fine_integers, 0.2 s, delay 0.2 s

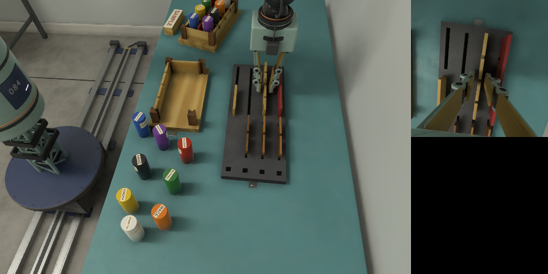R 1017 57 35, 0 0 -100, 100 2 0, 27. Camera 968 -684 775, -13 56 -82, 99 14 -5
101735,5658,3481,22012,22408,-14,2708

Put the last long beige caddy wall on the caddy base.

101739,5660,3471,22008,22405,-5,212
